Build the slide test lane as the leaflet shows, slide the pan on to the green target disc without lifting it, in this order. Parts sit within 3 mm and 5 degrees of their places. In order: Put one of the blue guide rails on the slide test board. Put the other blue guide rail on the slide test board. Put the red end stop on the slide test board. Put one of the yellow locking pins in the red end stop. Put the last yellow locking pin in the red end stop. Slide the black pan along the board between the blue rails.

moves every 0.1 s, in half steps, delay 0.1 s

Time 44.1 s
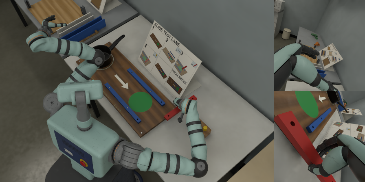C556 R531839448524595518440500580026t513520604i520558606m506559605e543810352 L386725510567531567572492431080t513510603i518411604m503411605e427757475

R374500501
R376500508
R381502511500498500500
R402504512
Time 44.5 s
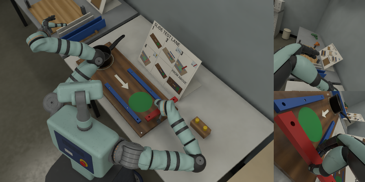C556 R501840449524595517440500580026t513520604i520558606m506559605e542816364 L386725510567531567572492431080t513510603i518411604m503411605e427757475

R426506510500498502500
R454508505
R478506501
R490502500
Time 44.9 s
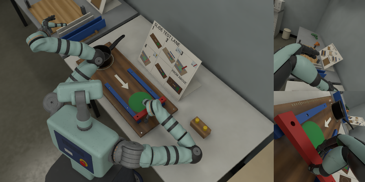C556 R490842451523596518440500580026t513520604i520558606m506559605e540820372 L386725511567531567572492431080t513510603i518411604m503411605e427757475

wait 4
R500496498
hold
R500498500
hold
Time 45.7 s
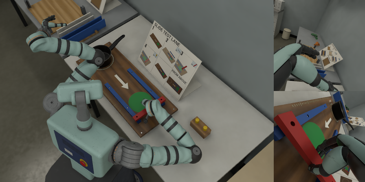C556 R490842451523596518439500580026t513520604i520558606m506559605e540820372 L386725511567531567572492431080t513510603i518411604m503411605e427757475

hold
hold
R498500499
R498506499
R498510499498498500500
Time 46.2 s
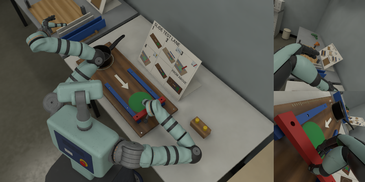C556 R490843451523596518439500580026t513520604i520558606m506559605e540821371 L386725511567531567572492431080t513510603i518411604m503411605e427757475

R500512498t499508498
R500510498
R498504499
hold
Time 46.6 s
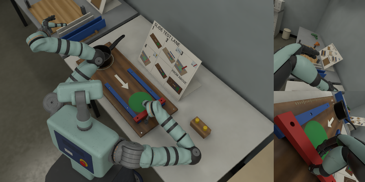C556 R490846451522596517439500579026t512520604i520558606m506559605e539822371 L386725511567531567572492431080t513510603i518411604m503411605e427757475

R498498500
hold
Rt501509499i500495499
hold
R498496499
R498494499
R498494500500504502500
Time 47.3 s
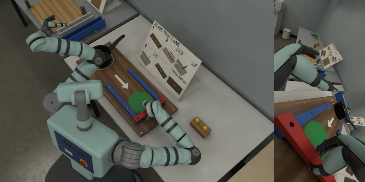C556 R490846451523596517439500579026t512520605i520558606m506558605e539822371 L386725511567531567572492431080t513510603i518411604m503411605e427757475

R498496500500506502500
R498500499
R497502497
Rt502509498m499497499
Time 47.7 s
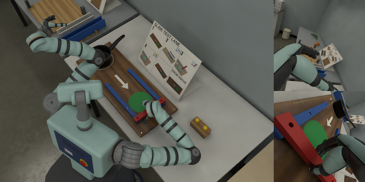C556 R490846451522596517441500581026t512520605i520558606m506558605e539823371 L386725511567531567572492431080t513510603i518411604m503411605e427757475

hold
hold
R498496499
hold
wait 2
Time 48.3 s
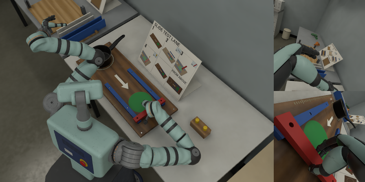C556 R490846451522596517441500581026t513519605i521558606m505559605e539822371 L386725511567531567572492431080t513510603i518411604m503411605e427757475

R500498498t502505499i500497499m500498500
Rt500501500i500499500m500499500
Rt500499500i500501500m500501500
R498498500t500498500i500502500m500502500
Rt500498500i500502500m500502500
Rt500498500i500503500m500503500
Ri500502500m500501500
Ri500502500
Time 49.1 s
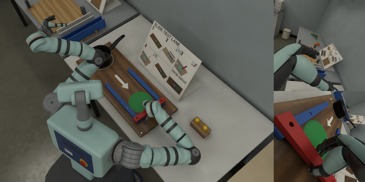C556 R490846451522596517441500581033t512516605i521562606m505562605e539823371 L386725511567531567572492431080t513510603i518411604m503411605e427757475

Rt500497500i500504500m500503500
Rt500494500i499506500m500506500
hold
R500492498
R500486498t501499500
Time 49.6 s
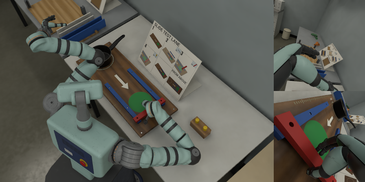C556 R490846451522596517441500581043t512511605i520567606m505567605e539822371 L386725511567531567572492431080t513510603i518411604m503411605e427757475

R498476499
R505462497t501503500i500499500m500499500
R522448490t500508499i500497499m500497499
R543446483t500504500m500496500
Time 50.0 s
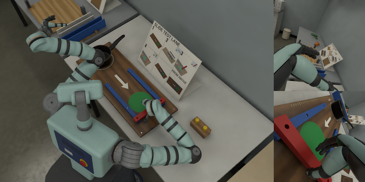C556 R491840451522596517441500581043t513512605i520567606m505567605e541818371 L386725511567531567572492431080t513510603i518411604m503411605e427757475

R571458472t500503500m500498500
R596472464t500499500
R611486458i500499500m500499500
R617494456500498500500
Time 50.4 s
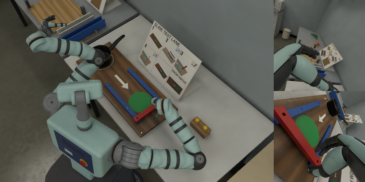C556 R509832444522596517441499580036t513516604i520565605m505565605e543811353 L386725510567531567572492431080t513510603i518411604m503411605e427757475

R621494455
R621492455
R619492456
R610498460498500499500
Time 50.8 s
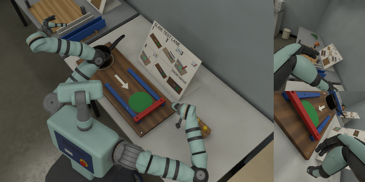C556 R536831434521596518440498580036t513515604i520564605m505564605e541805338 L386725510567531567572492431080t513510603i518411604m503411605e427757475

R591508467
R566516475
R535518485
R515516492
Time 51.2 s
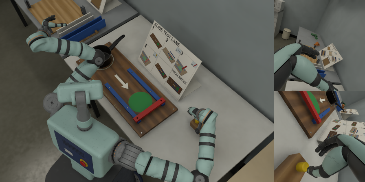C556 R554833428521596517439499580036t513515604i520564605m505564605e540804335 L386725510567531567572492431080t513510603i518411604m503411605e427757475

R503506495500500498500
hold
hold
R498506500t500501500m500499500
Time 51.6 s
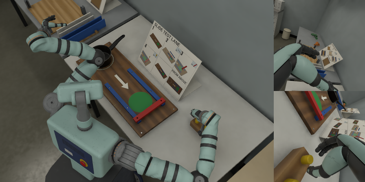C556 R555835427521596517439499579036t513515604i520564605m505564605e540804335 L386725510567531567572492431080t513510603i518411604m503411605e427757475

R498514500i500501500m500499500
R498520500t500505500i500499501m500498500
R496522499t500502500
R496518499t500504500i500496500m500496500
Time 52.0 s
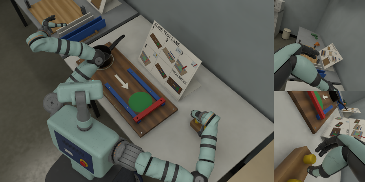C556 R555839428521596517439500580033t513517604i520564605m505562605e540806335 L386725510567531567572492431080t513510603i518411604m503411605e427757475

R498512499t499500500m500499500
Rt500504500m500499500
Rt500501500i500498500m500498500
Rt500502500i500499500m500499500
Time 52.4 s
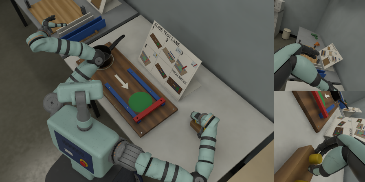C556 R555842427521596517439500580028t513520604i520560605m505560605e539807335 L386725510567531567572492431080t513510603i518411604m503411605e427757475

Rt500506499i500497500m500496500
Rt500504500i500496500m500496500
Rt500503500i500496500m500496500
Rt500502500i500496500m500495500
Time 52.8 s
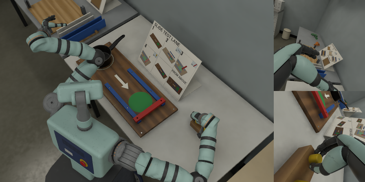C556 R555842427521596517439500580019t513524604i520556605m505556605e539807335 L386725510567531567572492431080t513510603i518411604m503411605e427757475

Rt500503500i500495500m501500500
Rt500499500i501500500m500499500
Rt500504499i500499499m500498499
Rt501507498i499497499m500495498
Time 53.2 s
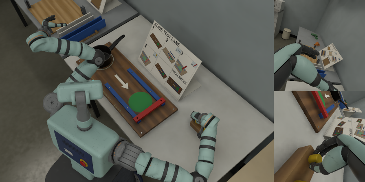C556 R555842427521596517439500580018t513524604i520555605m505555605e539807335 L386725510567531567572492431080t513510603i518411604m503411605e427757475

hold
Rt501507498i499496499
hold
Ri500496499
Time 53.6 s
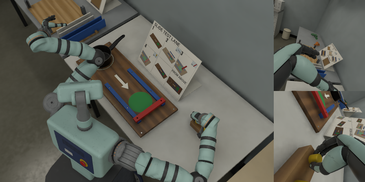C556 R555842427521596517439500580016t513526604i520555605m506554605e539807335 L386725510567531567572492431080t513510603i518411604m503411605e427757475

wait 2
R498490499
R498480499
R498466499
R498454499
